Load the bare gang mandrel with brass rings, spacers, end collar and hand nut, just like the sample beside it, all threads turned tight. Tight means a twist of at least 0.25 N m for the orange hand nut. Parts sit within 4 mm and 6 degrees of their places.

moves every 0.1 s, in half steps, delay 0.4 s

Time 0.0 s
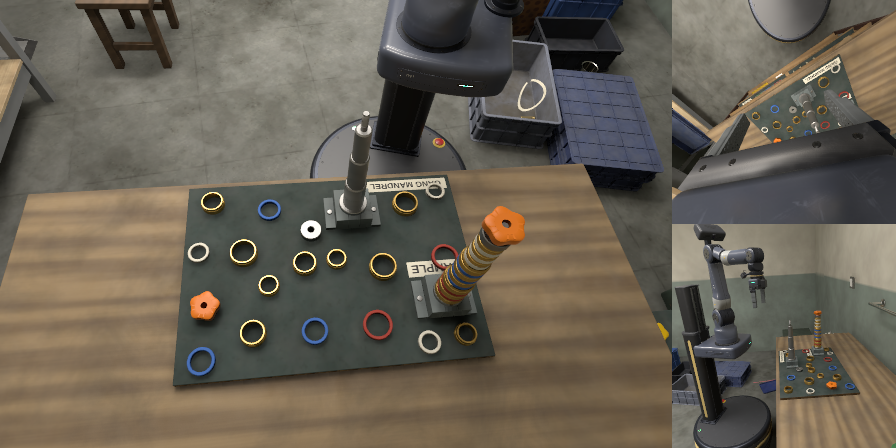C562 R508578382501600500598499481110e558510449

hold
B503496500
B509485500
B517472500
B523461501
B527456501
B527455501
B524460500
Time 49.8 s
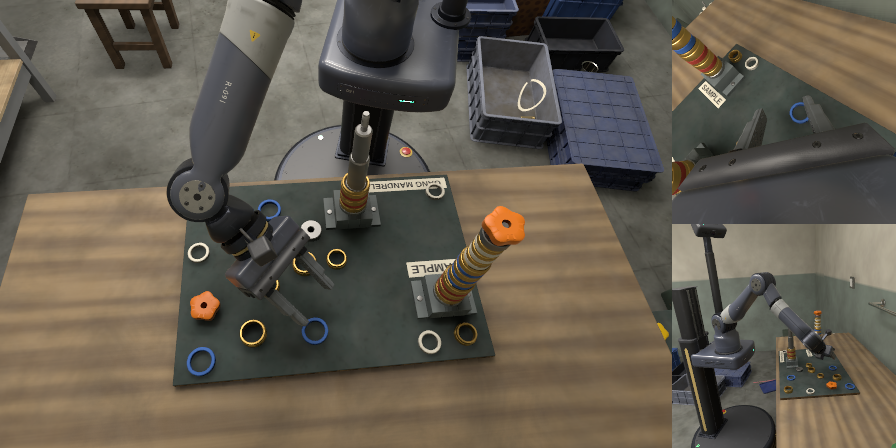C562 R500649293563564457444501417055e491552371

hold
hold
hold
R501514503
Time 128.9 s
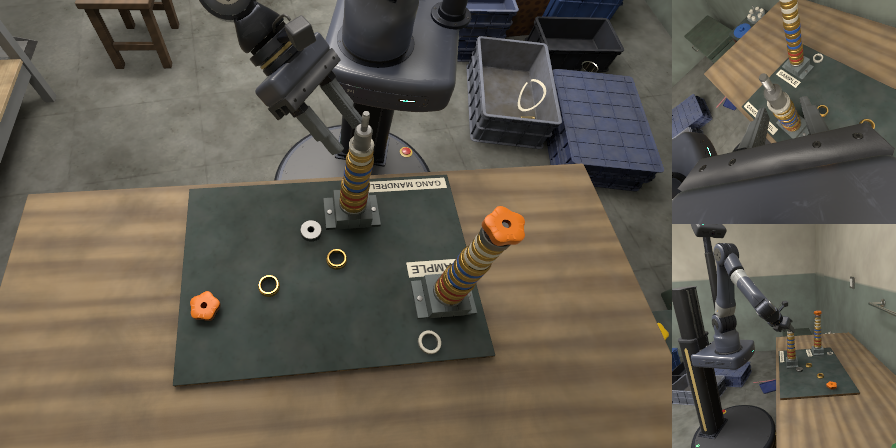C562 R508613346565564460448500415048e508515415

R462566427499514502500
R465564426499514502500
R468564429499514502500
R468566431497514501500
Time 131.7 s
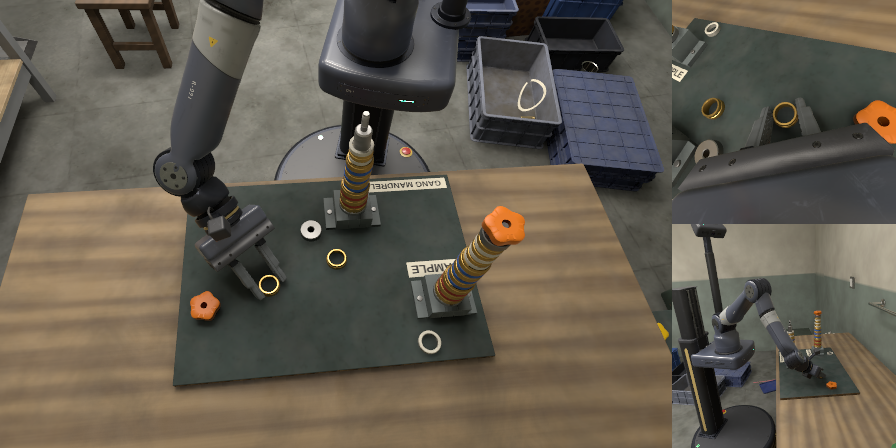C562 R481663308553564444427500431035e478555377

R507446514
R515422524
R522406536500496500500
R526402544500492500500
R530402549500488500500
R531404551500486500500
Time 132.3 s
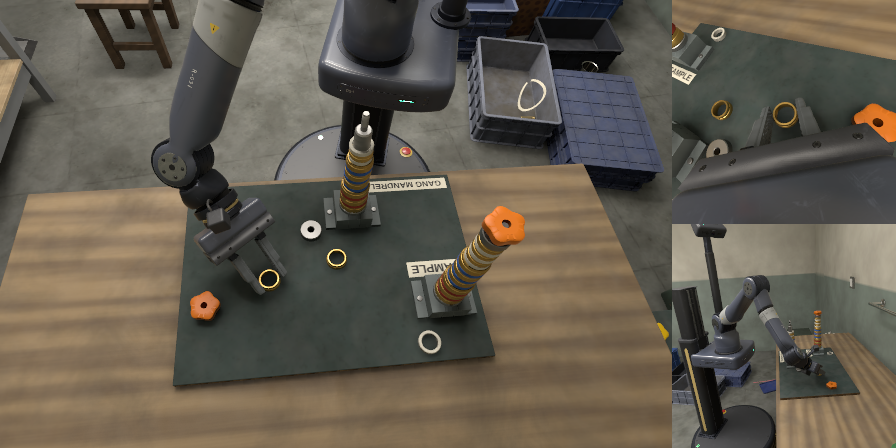C562 R482655310552564444427500431035e482546382

R531406554501484498500
R533408555501484498500
R534408554500484500500
R536408555500484500500
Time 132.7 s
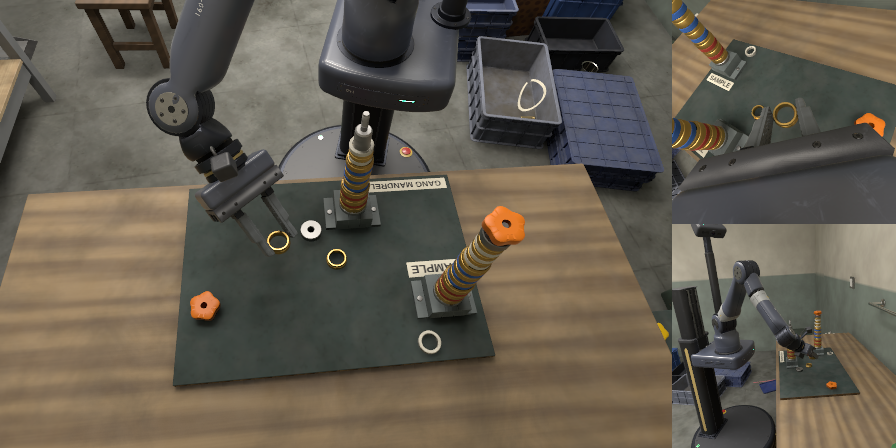C562 R488634319556565448432500427035e491530395

R535408556501484498500
R538410559501484498500
R548416555501488498500
R557428547500492500500
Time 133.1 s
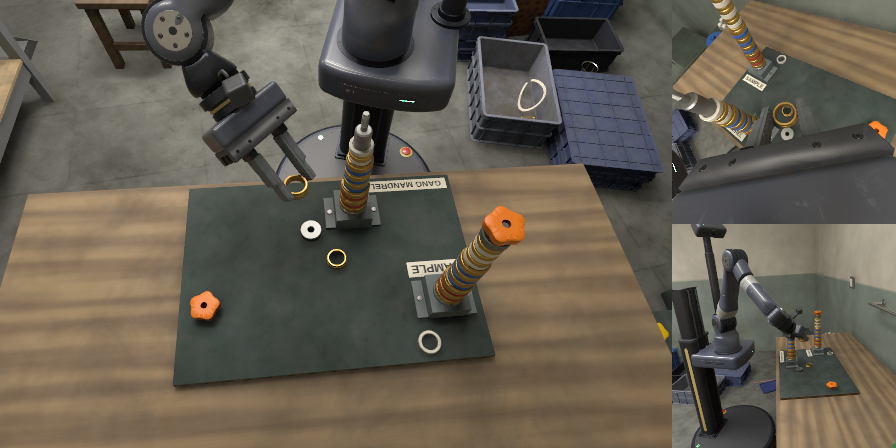C562 R495614331561565454440499420035e502519408

R561462531
R555494515
R537508502
R517510499
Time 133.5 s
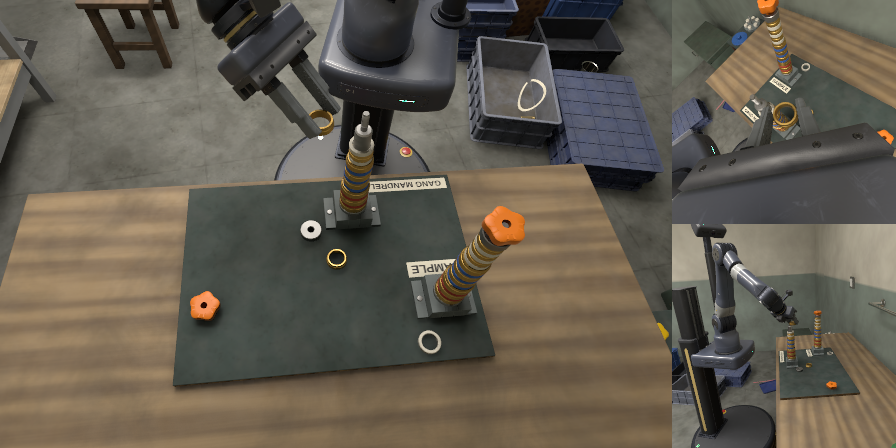C562 R504595343565565460448500415035e514512423

R506508499
hold
hold
hold
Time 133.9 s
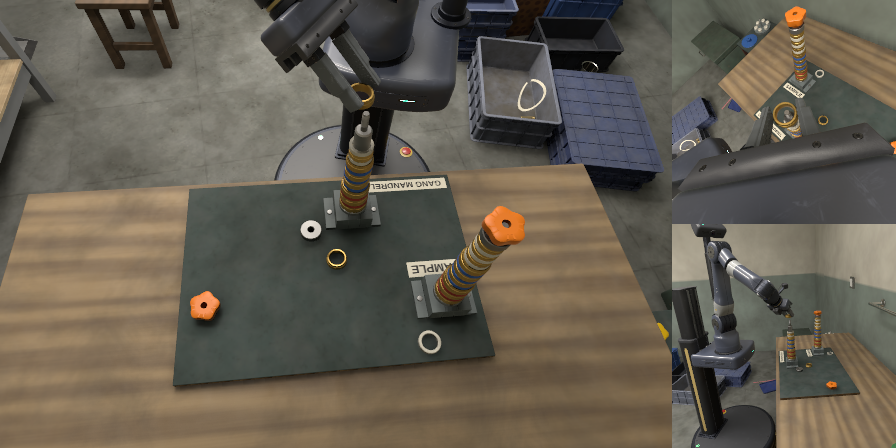C562 R514594345566565461449500414035e518511427

hold
hold
R497500501
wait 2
R500498500
hold
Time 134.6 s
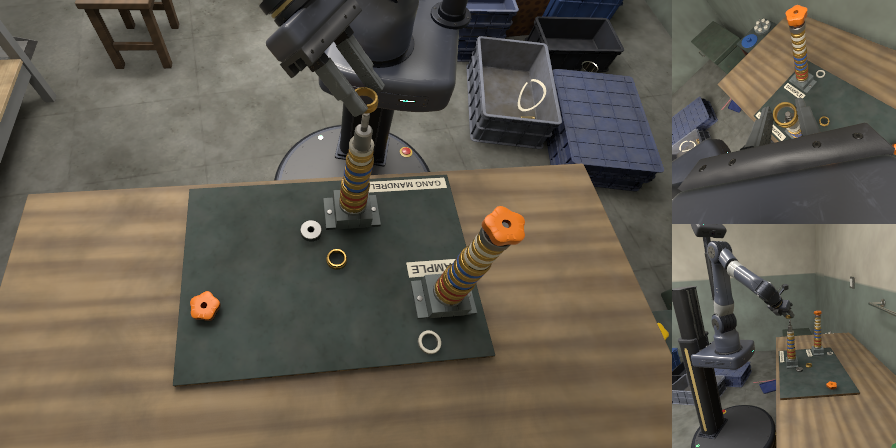C562 R515594345566565461449500414035e518511426

R500502500
R503516499
R507530497
R505540496
R504546498
R501544498
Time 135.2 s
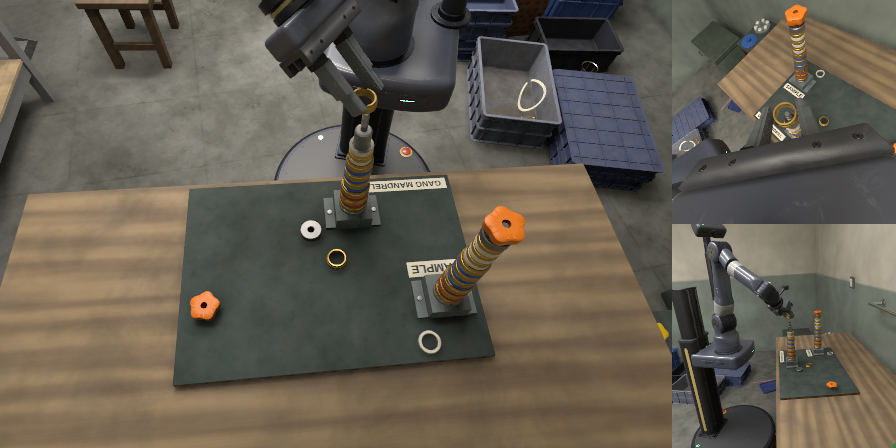C562 R515595345566565461449500414035e517512425

R500540500
R499536502
R499532502
R499522502
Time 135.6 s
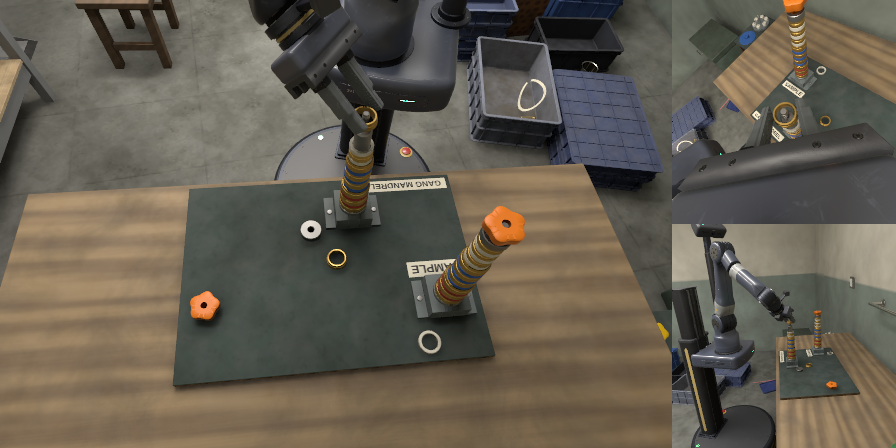C562 R516604344566564461449500414035e514513420

R499512502500500500513
hold
hold
hold
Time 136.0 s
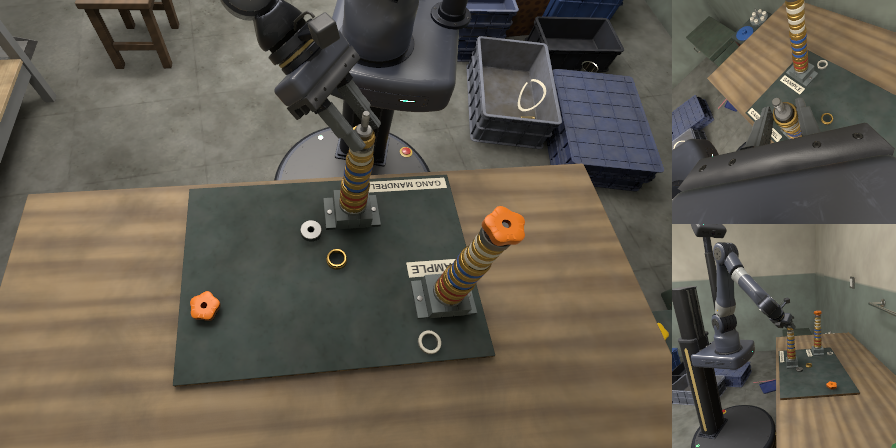C562 R516612344566564461449500414035e511514416

hold
hold
R492496504
R483490508
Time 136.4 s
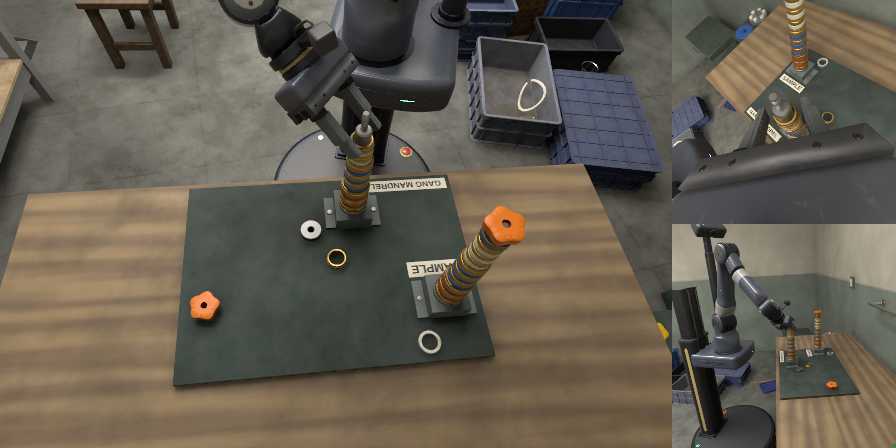C562 R516613344566564461449500414048e511515416

R462480506500496500500
R446476498500490500500
R442488469500482500500
R451506439500474500500
R480528425500472500500
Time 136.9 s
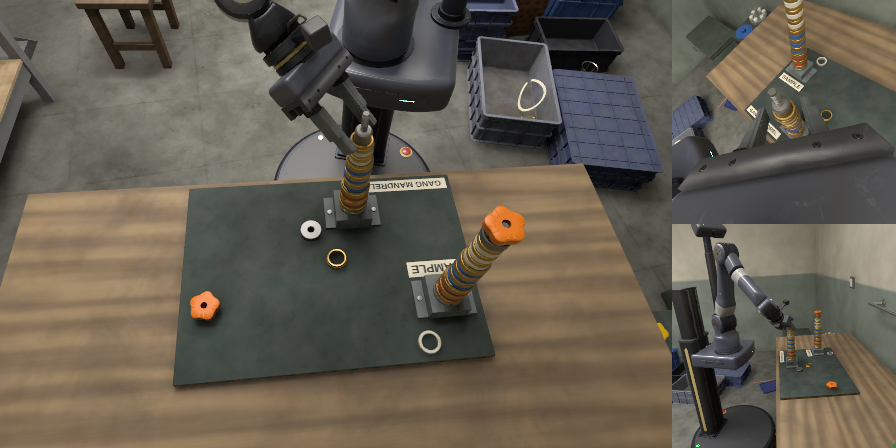C562 R513611345566564461449500414048e511514417

R508542422500472500500
R532548425500474500500
R547550428500478500500
R556548434498480499500
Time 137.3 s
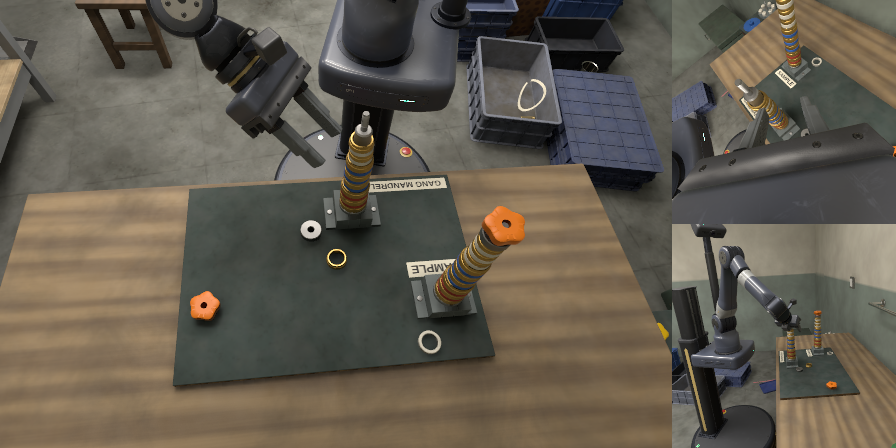C562 R502612334572564474466500406048e500522403

R559546439498480499500
R563546441499482502500
R564546442499486502500
R564546442498492499500
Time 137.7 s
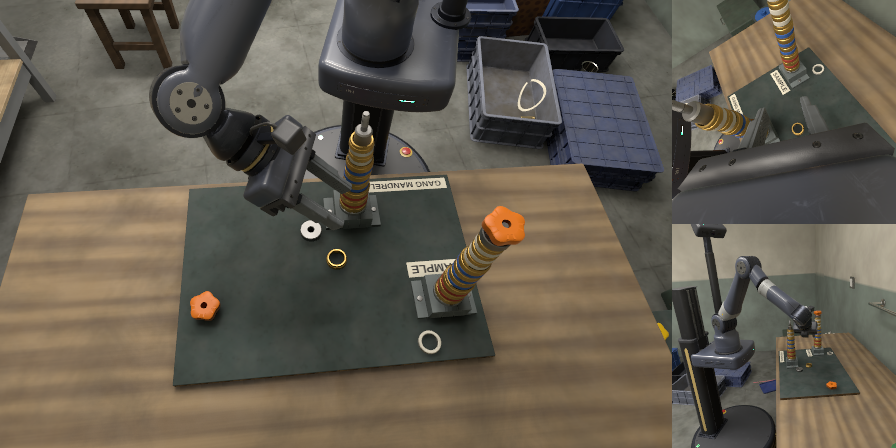C562 R511623318576564488484501401048e498534385

R564546442
R566546443
R565548445
R562550445
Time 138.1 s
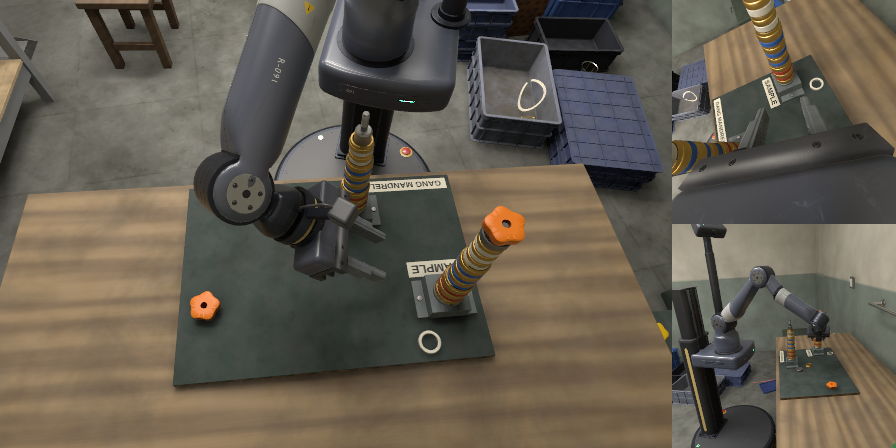C562 R524633305576564497495501400048e503545371

R560550449
R545544460
R531536475
R515524488
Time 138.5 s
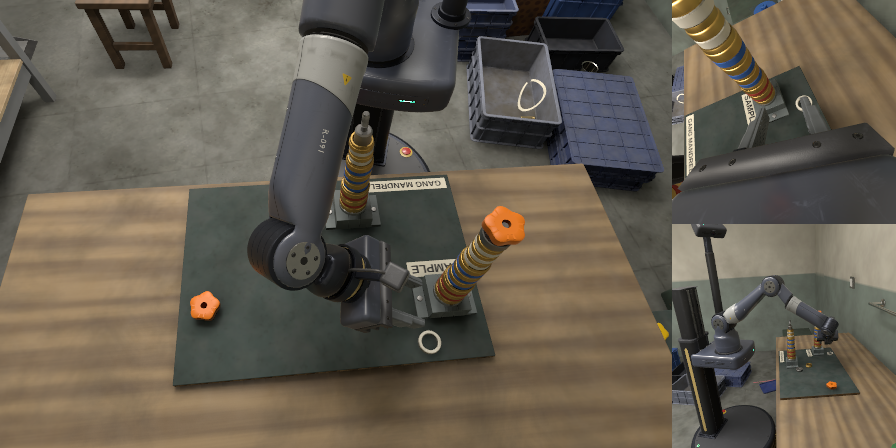C562 R539644292577564497496501400048e509557361

R505514496
R500506500
hold
hold
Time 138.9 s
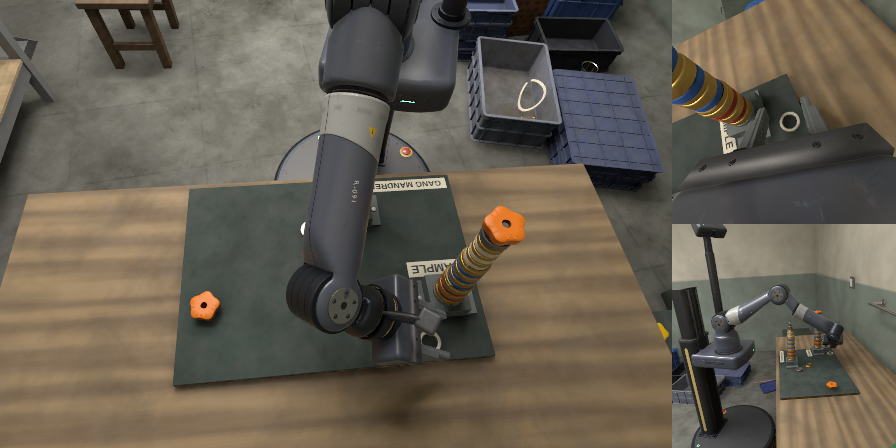C562 R546652286577564497496501400048e512565356

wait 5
R498512506
R496528509
R495536508
R497534505
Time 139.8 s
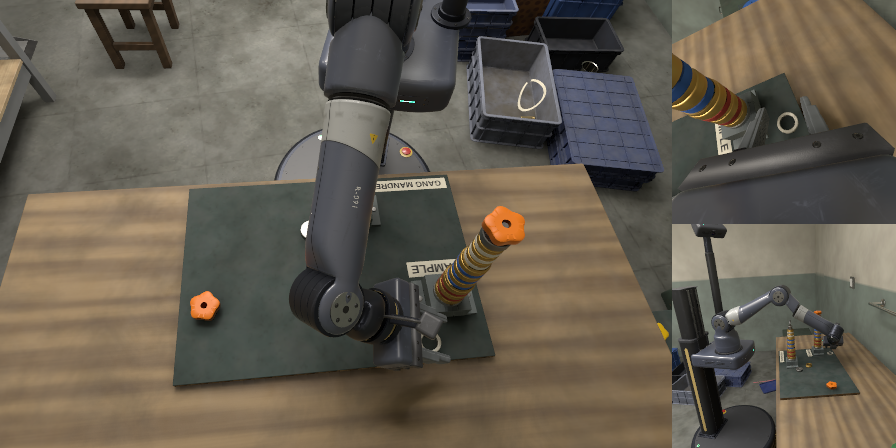C562 R546654285576564496495500400048e513566355

R499524502
R499512502
hold
hold
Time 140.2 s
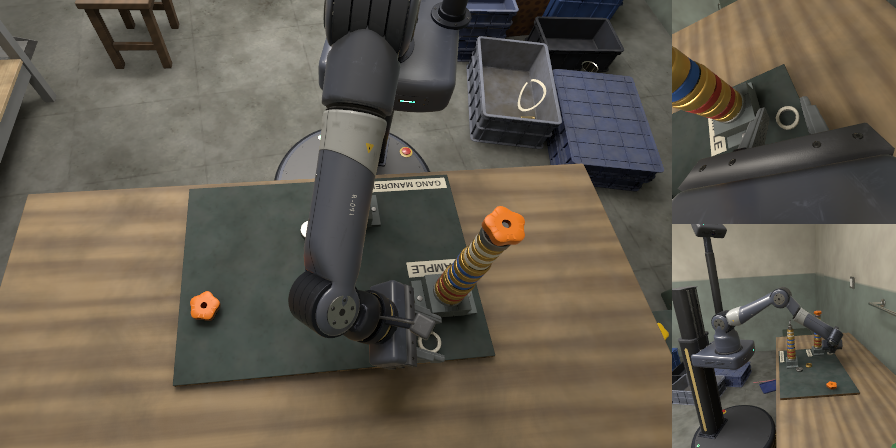C562 R546661287577564496495500400048e512570354

R501498503500500500476
hold
hold
hold
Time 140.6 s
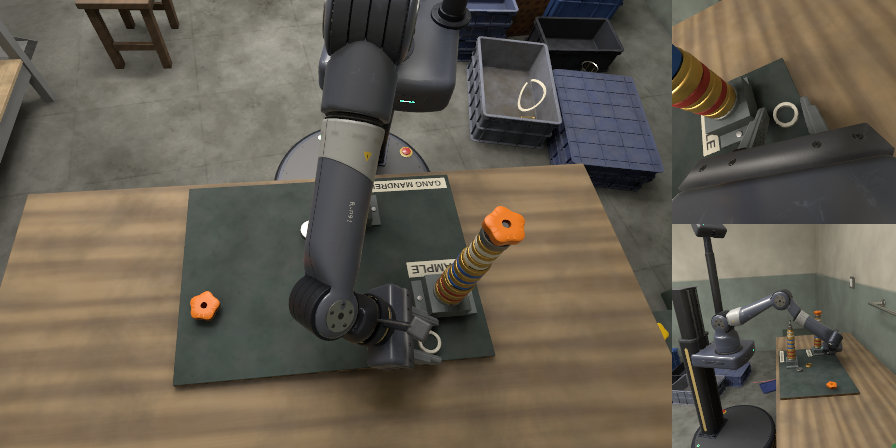C562 R546663287577564496495500400048e512571354

hold
hold
R497488501
R494476501
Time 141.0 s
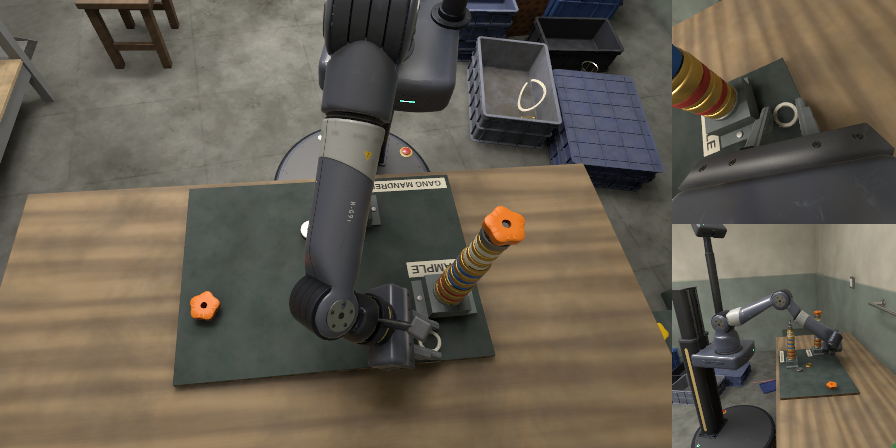C562 R546663287576564496495500400035e512571354

R485452505
R474432507
R461416508
R453412510
R445410514500502500500
R446414517500504500500
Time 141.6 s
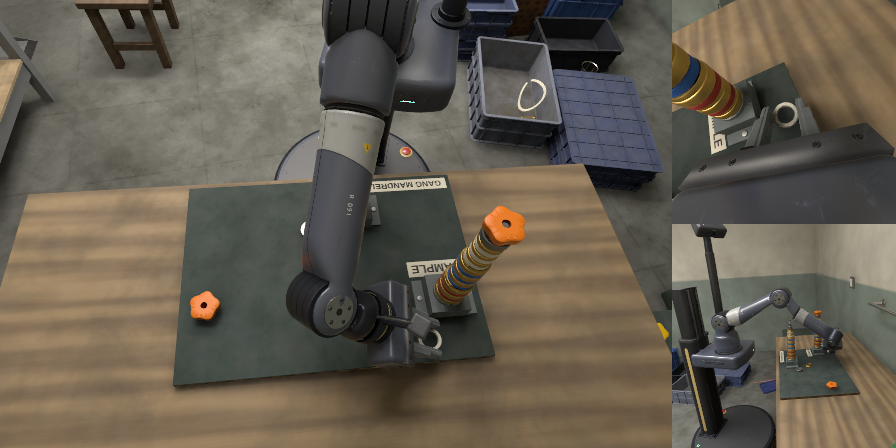C562 R543655287576564496495500400035e511565356

R445412521500510500500
R446416524500514500500
R446418531500518500500
R449418538500520500500
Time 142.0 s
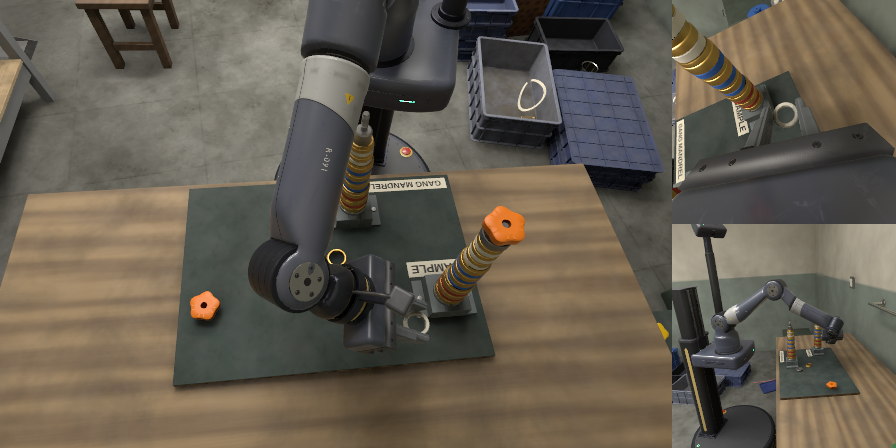C562 R533637289576564495493500400035e506554364

R454420549501522498500
R458426556501522498500
R466434566500522500500
R472438575500522500500
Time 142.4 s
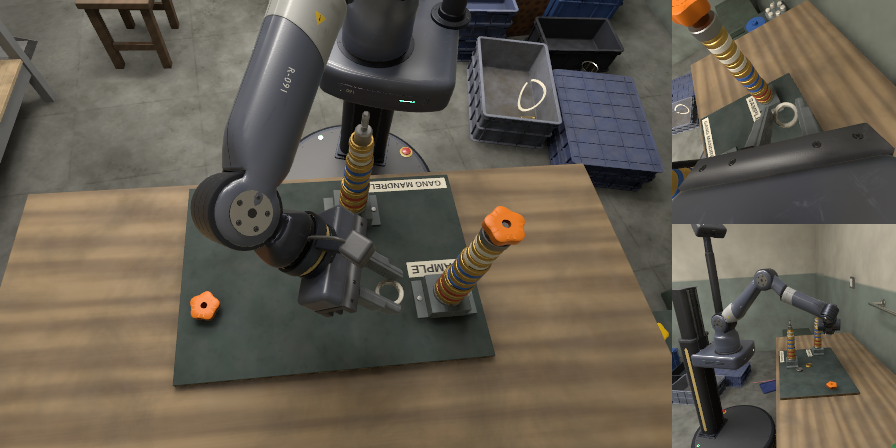C562 R521618295575565486482500402035e503540376

R480444585500522500500
R486452587500520500500
R492458593502518501500
R497466596502514501500
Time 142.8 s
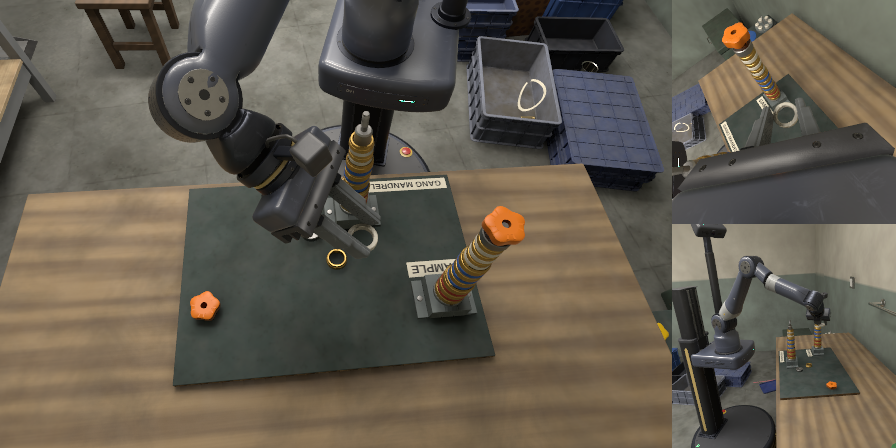C562 R513603308572564473465500406035e504525394

R505474599500508500500
R509486592
R516504570
R520520542
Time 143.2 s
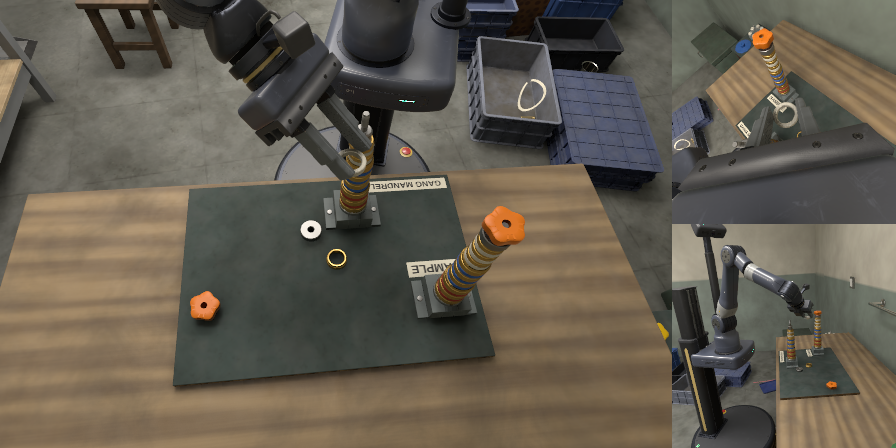C562 R510593327567564462451500413035e512515415

R515522517
R509516504
hold
R500502500
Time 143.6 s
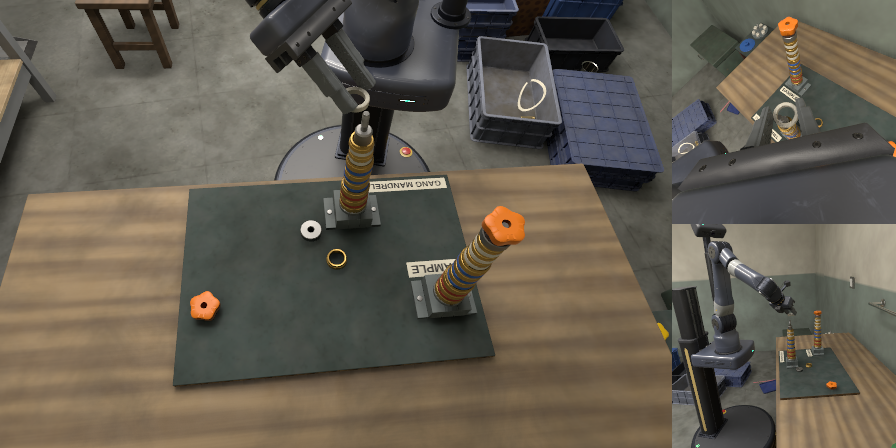C562 R513591344566564460448500414035e518511427

hold
R500500500
hold
hold
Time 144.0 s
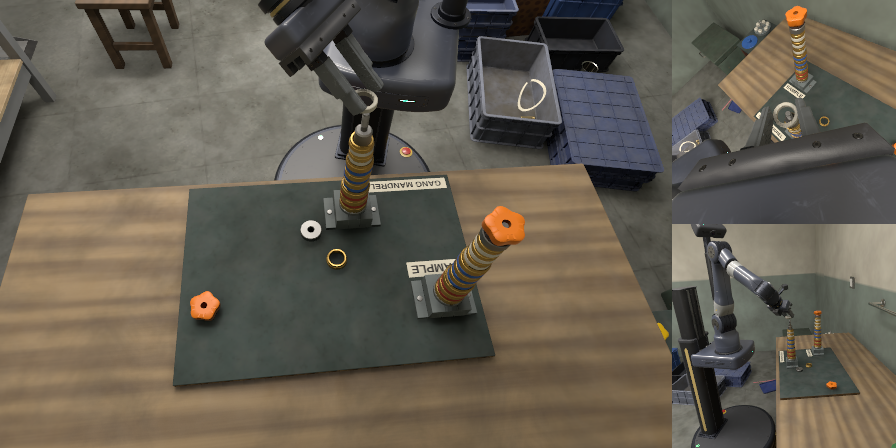C562 R514594345566564461449500414035e518511426

R500500500
hold
R500500500
R500500500
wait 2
R503512499
R504526498
R505536496
R504540498
R503538499
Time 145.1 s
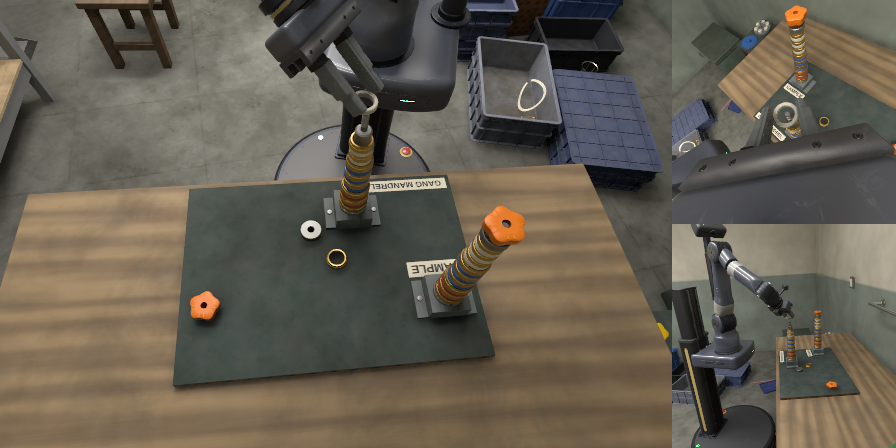C562 R515595345566564461449500414035e518512426

R502534501
R499530502
R499524502
R499516502
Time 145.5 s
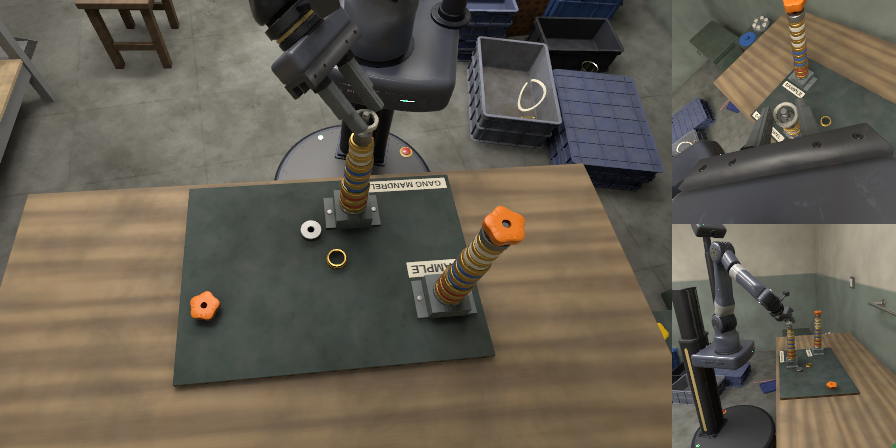C562 R516604344566564461449500414035e515513421

R500508500500500500513
R500504500
hold
hold
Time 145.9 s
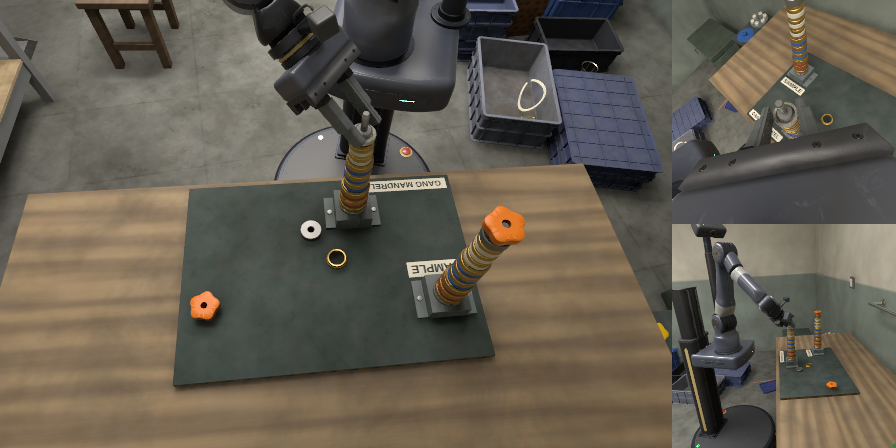C562 R516609344566564461449500414035e513514418

hold
hold
R491494506
R479492510
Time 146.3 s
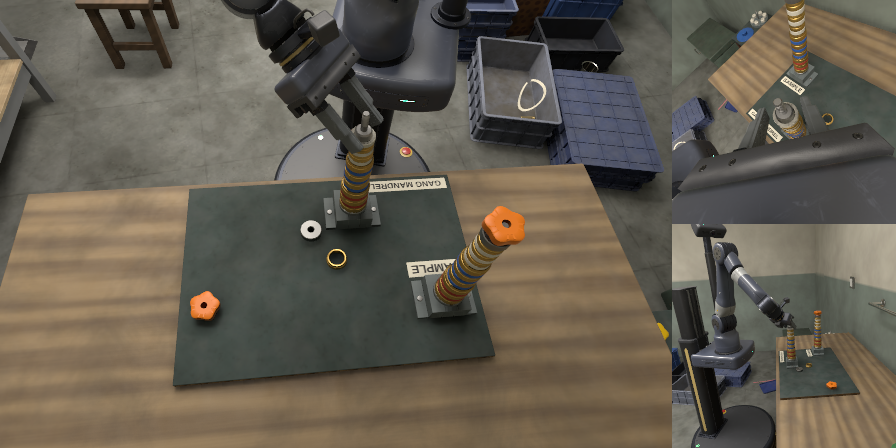C562 R516610344566564461449500414048e512514418

R454498508
R435510500502496501500
R433536482502494501500
R443564463500492500500
R468580450500492500500
R491586444500492500500
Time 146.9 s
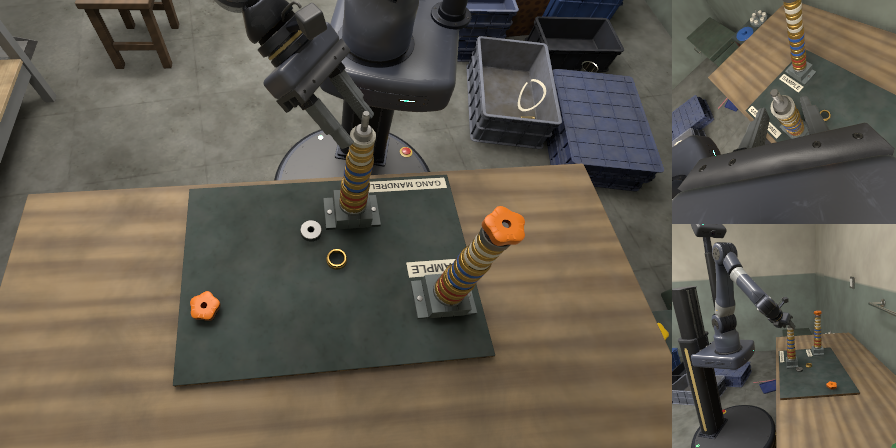C562 R509609346566564461449500414048e508515416

R513586444500492500500
R527584444499492502500
R538582446499494502500
R542578451499494502500
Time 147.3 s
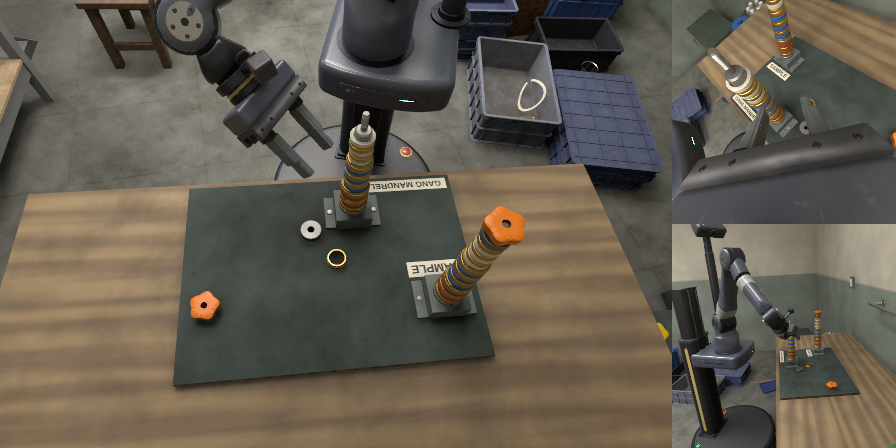C562 R499624337568564465455500411048e495526399

R536568464
R523556479500498500500
R510536492
R504520498
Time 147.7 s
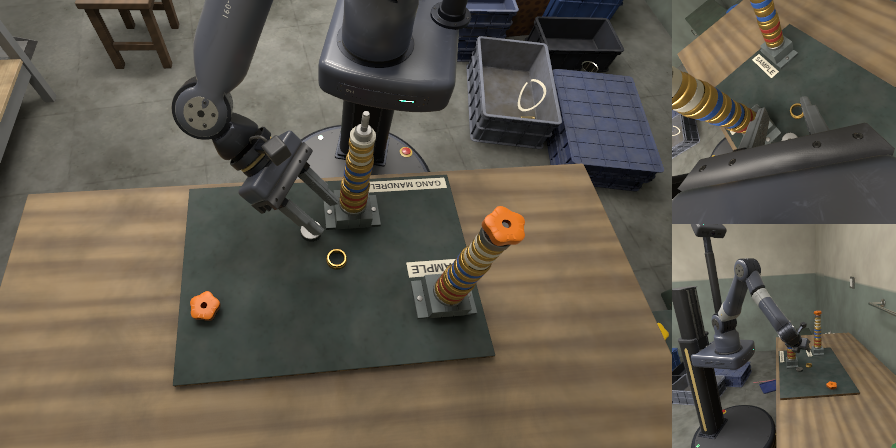C562 R505642325570564470460501408048e492538383

R500506500
hold
hold
hold
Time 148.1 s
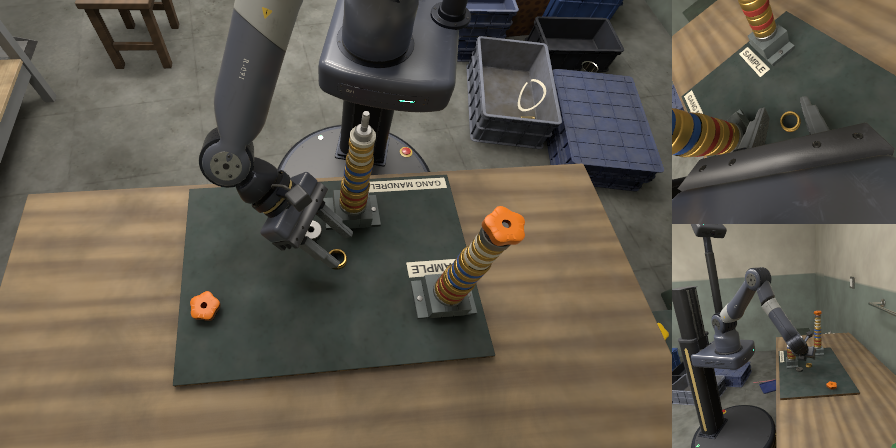C562 R509653321571564471462501408048e491544377

hold
R501498503
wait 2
R499514504
R501530506
R501538503
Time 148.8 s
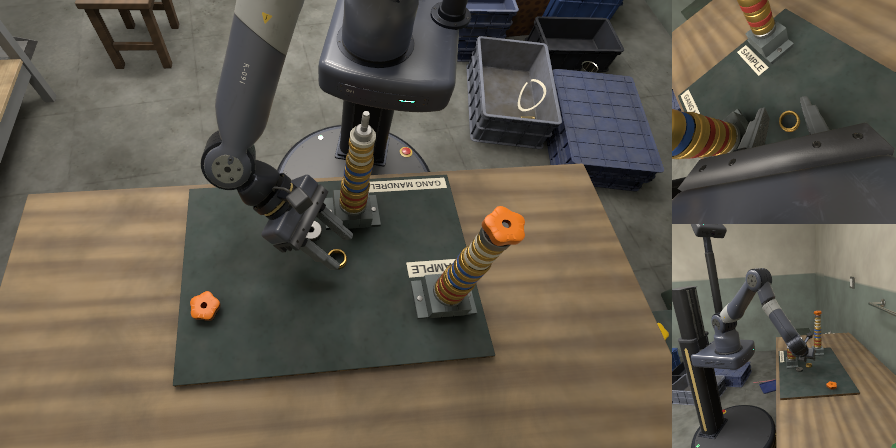C562 R509654321571564471461500408048e491544377

R501534503
R501524503
R499512502
hold
hold
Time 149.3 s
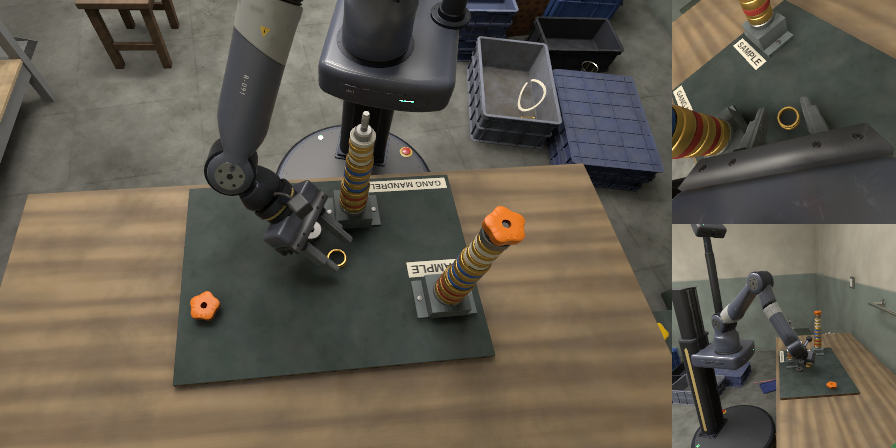C562 R509660321571564471461501408048e489549374

R502498501500500500476
hold
hold
hold
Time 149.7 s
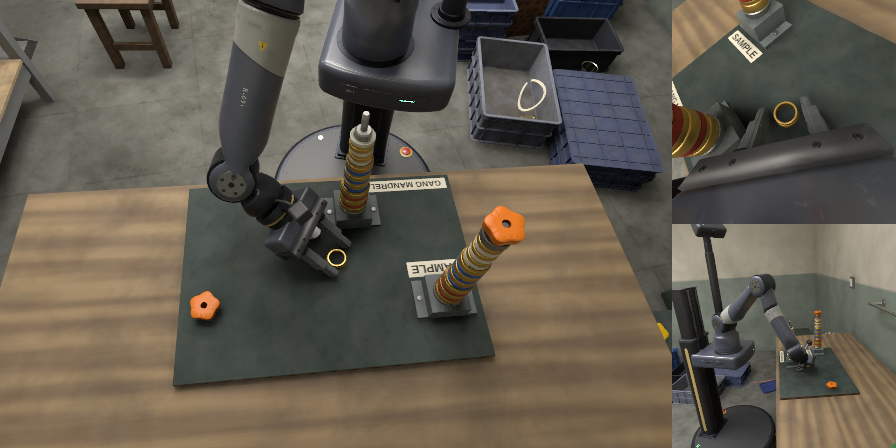C562 R509663321571564471461500408048e488551373

hold
hold
R501490503
R499476504
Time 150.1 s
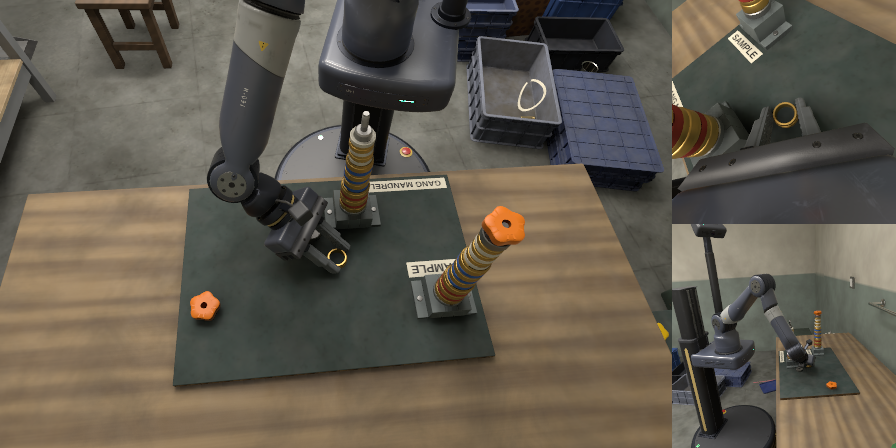C562 R509663321571564471461501408035e488551373

R496452507
R493430510
R490412515
R488402518498502499500
R487400523498504499500
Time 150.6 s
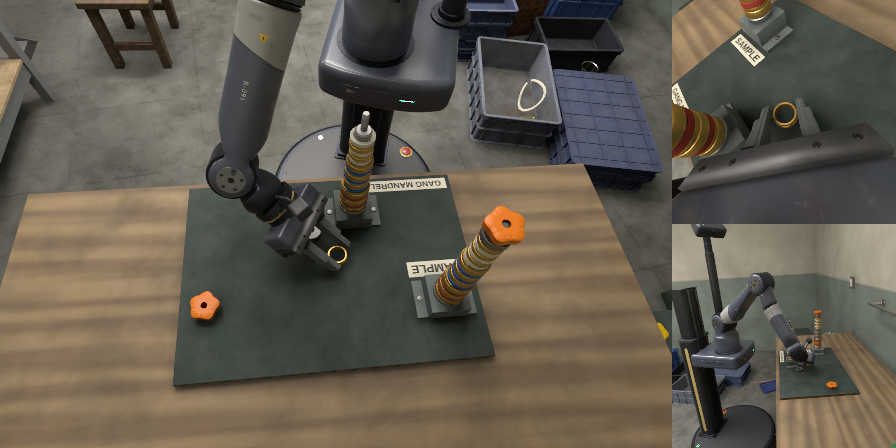C562 R509657321571564471461500408035e489546376

R485400526500504500500
R484400528500506500500
R486402529500506500500
R488404533500506500500
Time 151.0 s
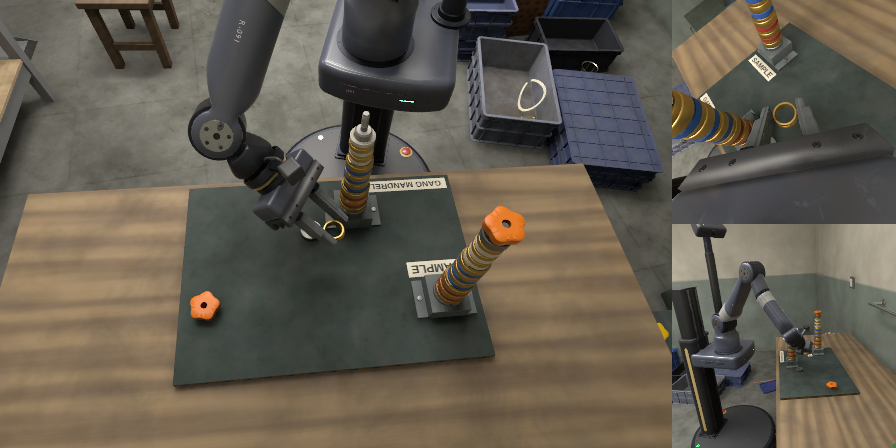C562 R507640324570564469460500408035e493537384

R490404537501506498500
R499406542501508498500
R506410545500508500500
R526420548500506500500
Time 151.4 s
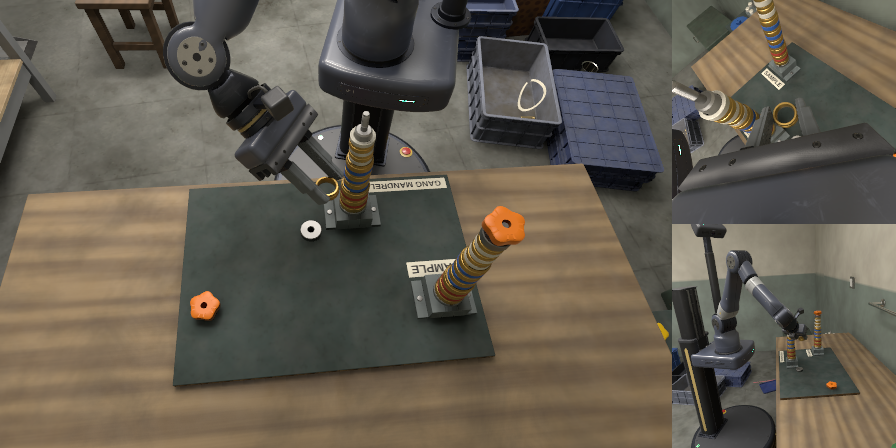C562 R503618330568565466456500410035e499524399

R541436546500506500500
R547468533
R546496518
R531510504
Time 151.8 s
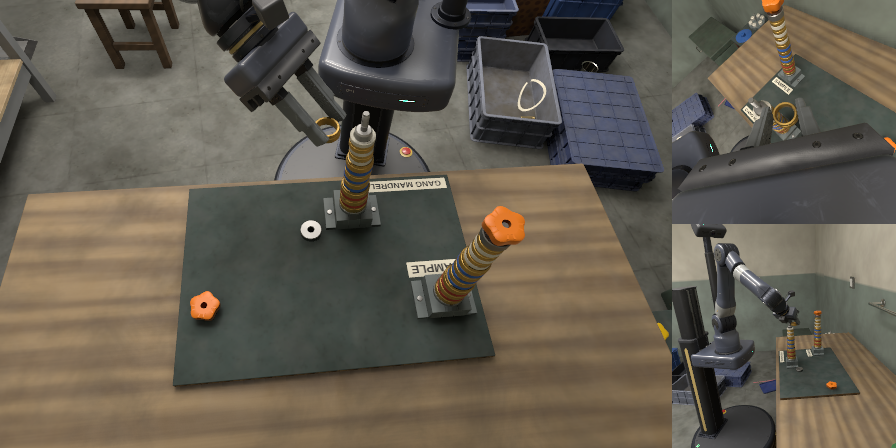C562 R505597341566565462450500413035e511514419

R513510499
R504506498
hold
hold
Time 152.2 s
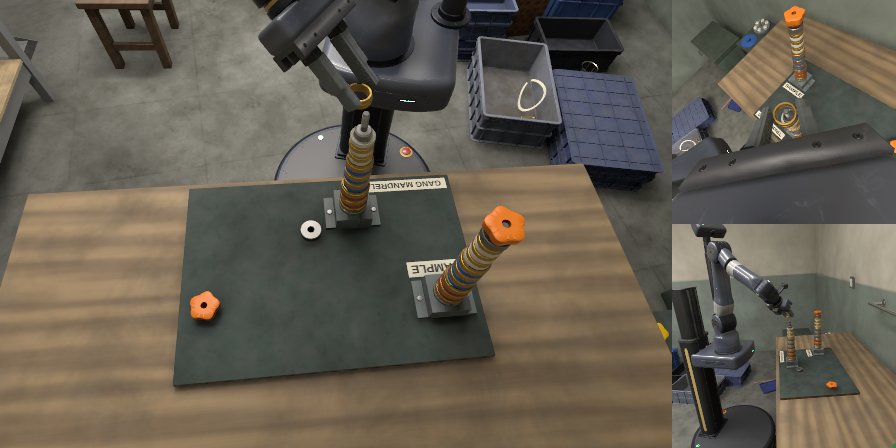C562 R514593345565565461449500414035e518511427

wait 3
R499500502
hold
R500500500
R500500500
hold
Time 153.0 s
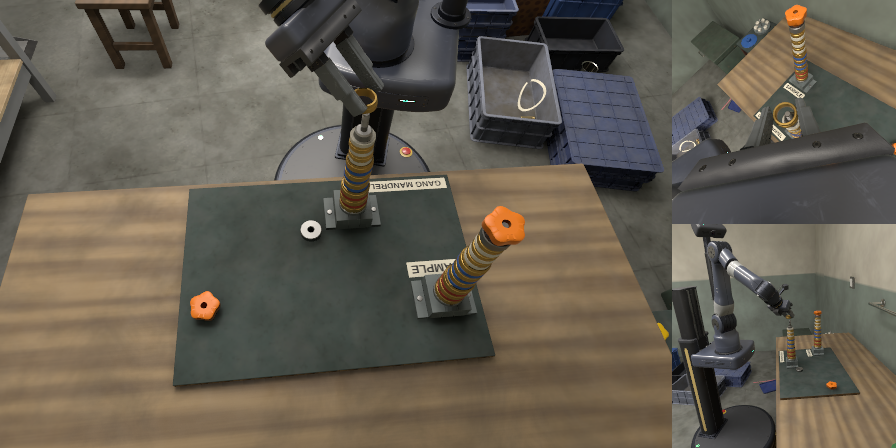C562 R515594345566565461449500414035e518511426

R500502500
R503514499
R505528496
R505540496
R504544498
R502540501
R501532503
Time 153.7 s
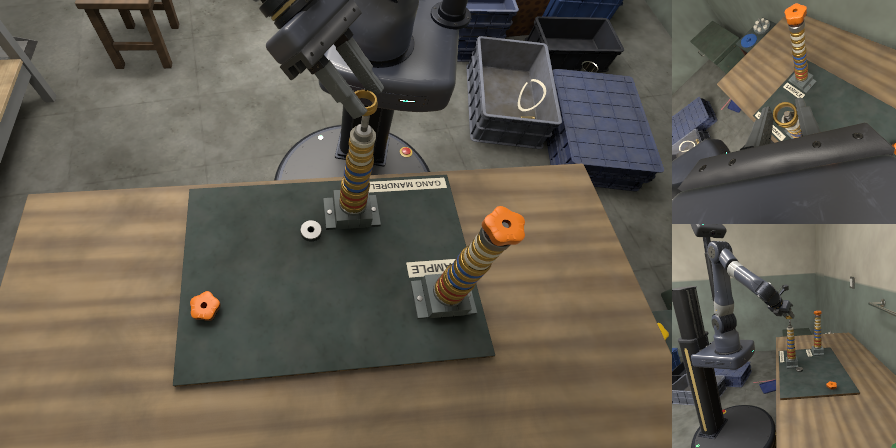C562 R515597345566565461449500414035e517512425

R499520502
R500512500500500500513
hold
hold
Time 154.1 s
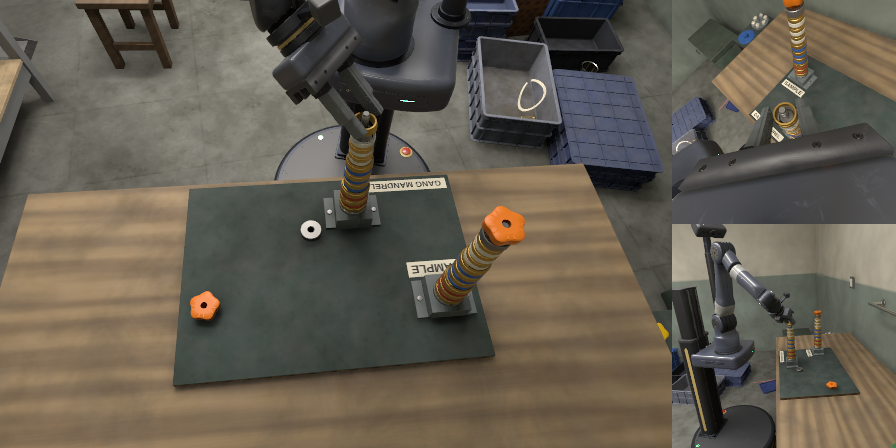C562 R516606344566565461449500414035e514513420

hold
hold
hold
R492496504
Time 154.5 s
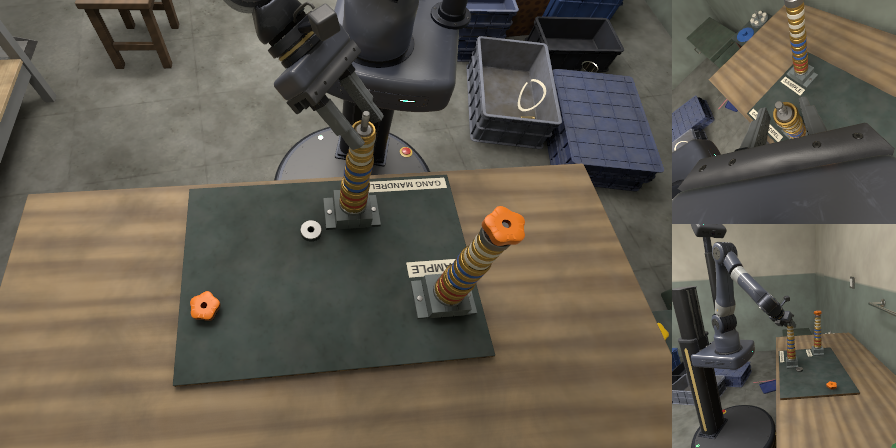C562 R516608344566565461449500414048e513513419

R482494510500500500503
R462498514
R445508514
R438538503500498500500
R446568488500494500500
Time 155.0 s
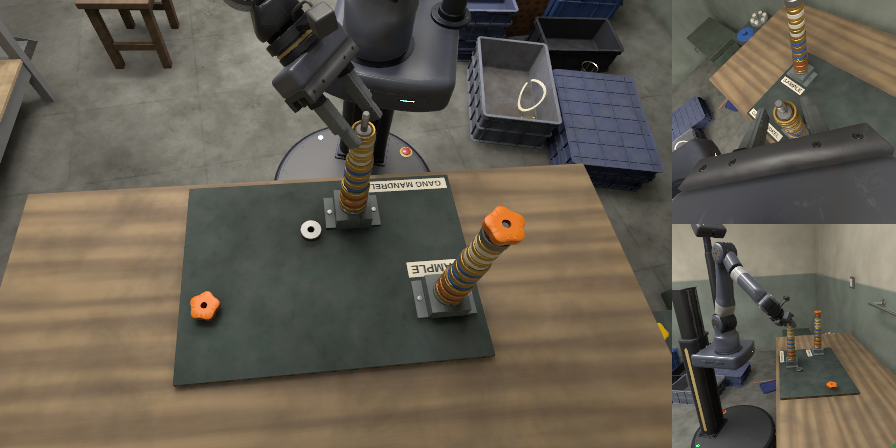C562 R514607345566565461449500414050e513513419

R460584476500488500500
R474588471500486500500
R485590468500484500500
R490590467500484500500
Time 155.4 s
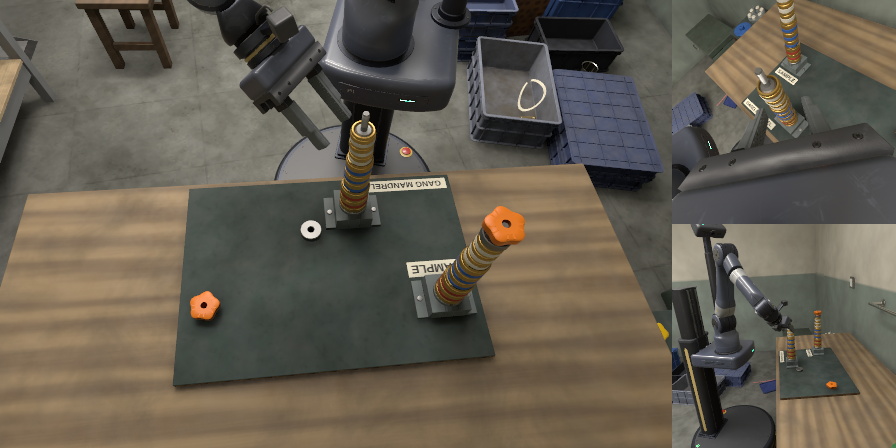C562 R502615345567564462451500413051e503517412

R495592468502486501500
R498588475501488503500
R501570484499492502500
R501552491
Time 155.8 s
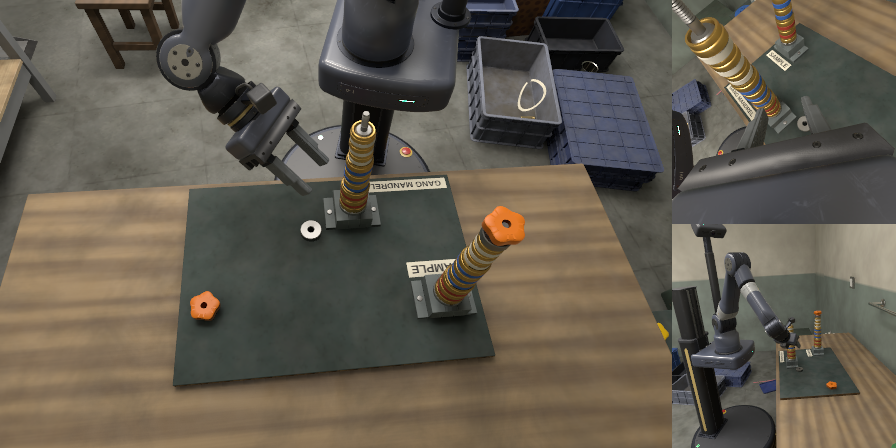C562 R498635338571564471462500408051e490530395

R499532497
R500518500
R499506502500500500500
hold
